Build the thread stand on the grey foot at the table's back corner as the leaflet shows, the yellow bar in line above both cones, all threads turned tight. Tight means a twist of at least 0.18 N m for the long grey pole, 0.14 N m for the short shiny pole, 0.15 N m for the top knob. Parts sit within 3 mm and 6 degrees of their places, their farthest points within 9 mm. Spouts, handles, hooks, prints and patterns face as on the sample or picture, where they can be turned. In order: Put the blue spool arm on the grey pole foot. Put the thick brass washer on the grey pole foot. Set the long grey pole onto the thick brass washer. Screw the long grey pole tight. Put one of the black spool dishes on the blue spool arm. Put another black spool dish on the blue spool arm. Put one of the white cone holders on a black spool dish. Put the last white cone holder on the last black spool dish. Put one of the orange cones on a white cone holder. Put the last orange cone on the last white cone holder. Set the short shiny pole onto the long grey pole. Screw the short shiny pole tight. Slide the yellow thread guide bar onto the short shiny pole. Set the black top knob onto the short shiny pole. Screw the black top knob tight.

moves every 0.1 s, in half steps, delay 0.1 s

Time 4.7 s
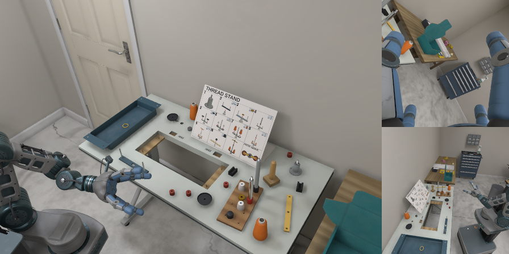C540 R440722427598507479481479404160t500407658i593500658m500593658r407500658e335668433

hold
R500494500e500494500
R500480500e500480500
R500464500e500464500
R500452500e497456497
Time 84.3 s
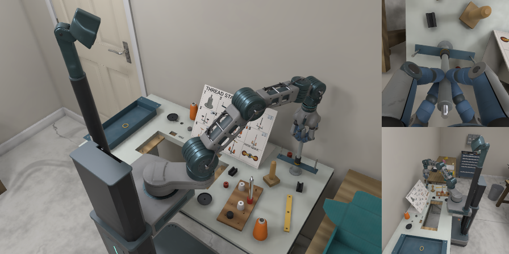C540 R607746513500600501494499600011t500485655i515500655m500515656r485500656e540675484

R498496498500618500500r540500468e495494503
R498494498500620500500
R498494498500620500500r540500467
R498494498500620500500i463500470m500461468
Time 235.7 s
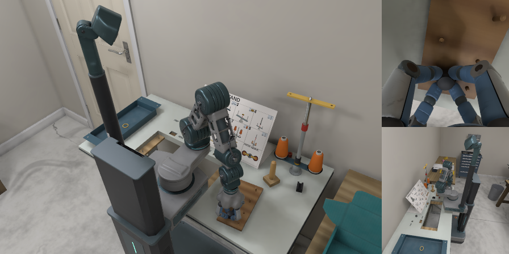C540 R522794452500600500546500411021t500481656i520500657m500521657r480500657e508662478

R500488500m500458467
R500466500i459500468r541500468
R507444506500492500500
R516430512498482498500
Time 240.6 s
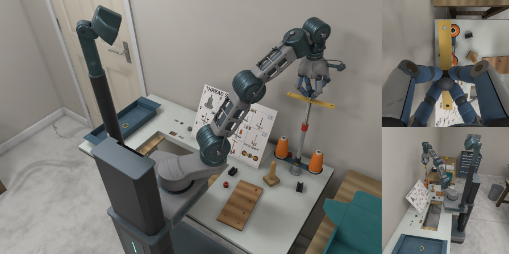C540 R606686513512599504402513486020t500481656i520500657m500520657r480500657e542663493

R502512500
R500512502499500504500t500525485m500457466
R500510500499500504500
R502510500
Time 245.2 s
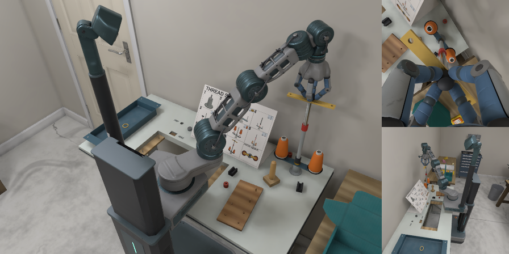C540 R607690513506600501577496436021t500481655i520500656m500521657r480500656e545668500

R501496496510614500500e495496497
R500496498508612500500
R500496498508612500500i467500478m500468478r531500481e495496497
R500498498508612500500
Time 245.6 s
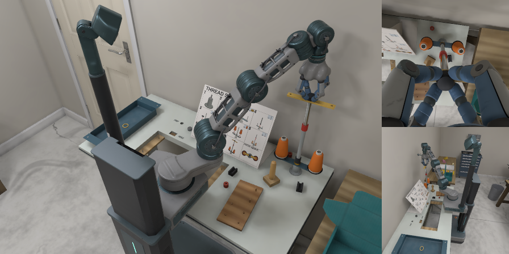C540 R607690513506600502505502400021t500480656i520500657m500520656r480500656e545668500

R500498498508612500500t500519490i468500479m501469480r530500482
R500496498508612500500e494496499
R500498498508610500500
R500498498508598500500t500519490i469500480m501470481r529500482
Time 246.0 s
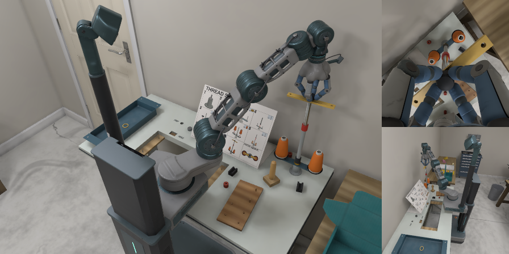C540 R607690513507600502431506428021t500480656i520500656m500520656r479500656e545668500

R500498500506582501500
R500498500502548500500t500518490i471500481m501471482r529500483
R500498500500518498500m501471482
Rt500515492i474500484m501475485r525500486
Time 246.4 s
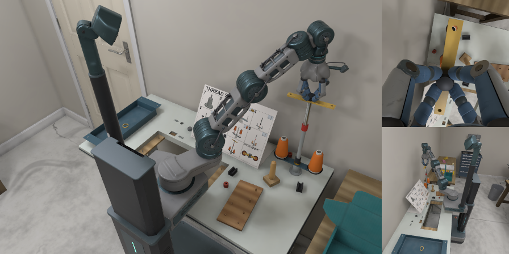C540 R607690513507600502405507469021t500480656i520500656m500520656r479500656e545668501

Rt500511495i480500489m501480489r520500490
Rm501480489
Rm501480489
Rm501480489
R500496500
Ri481499489m501481489r519499490
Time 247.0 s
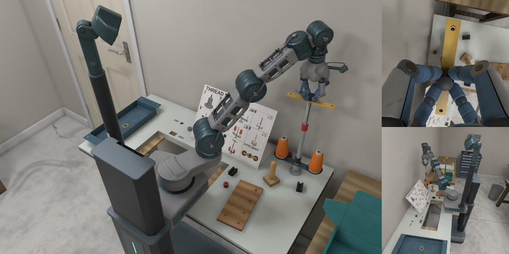C540 R607690513507600502405508469022t500479656i520500657m500521656r479500657e545668501

Rm501481490
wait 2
R498496500500498500500t500506497i490500495m501490495r510500495
R498496500500488500500t500499500i499500500m500500499r501500500
R500496500497450497500t500498500i502500500m500502500r498500500
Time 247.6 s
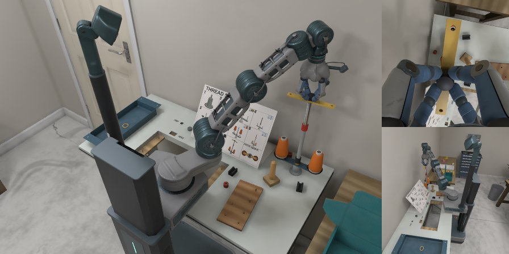C540 R607690513507600503406507468023t500479656i520500657m500521656r478500657e545668501

R498496500493412496500t500496500i504500500m500504500r496500500
R498498500491392496500t500496500i504500500m500504500r496500500
R500500498492388498500m500502500r497500500
R500500500492388498500t500498500i503500500m500502500r498500500
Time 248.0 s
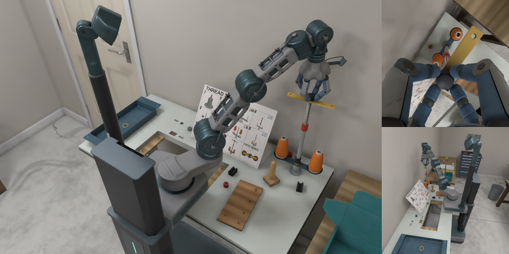C540 R607690513508600502443506418032t500474657i525500657m500526656r474500657e544667499

R500500500493388496500t500498500i503500500r498500500
R500500500491388496500i503500500m500502501
R498498500491388496500t500498501m500502501
R500500500490388498500m500502501r499500500
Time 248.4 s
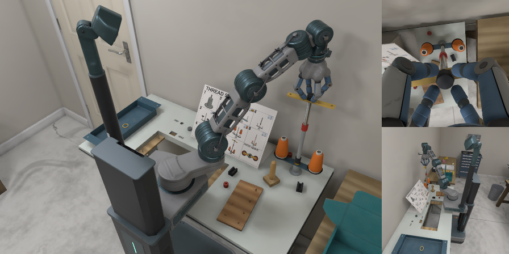C540 R606690513508600502511501401035t500472657i527500657m500527656r472500657e543665497

R500500498490388498500i501500500
R500498500492386498500
R500498500492388498500
R500500500490388498500
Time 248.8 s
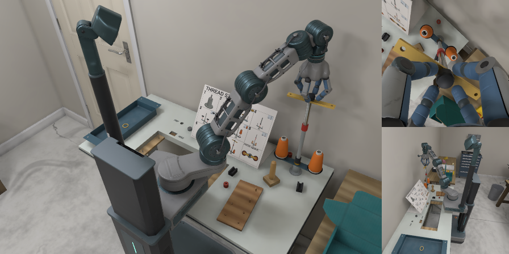C540 R607690513508600502586494450038t500471658i529500657m500528657r471500657e544665494

R500500500490388498500
R500500500490388498500e512508482
R500500500490388498500
R500500498492388498500
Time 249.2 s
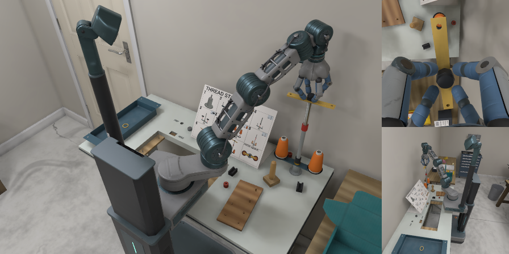C540 R607690513509600502598491519038t500471658i529500657m500528657r471500657e545666491

R500498502492388498500
R500500502490388498500
R500500498490388498500e496496501
R498500498490388498500
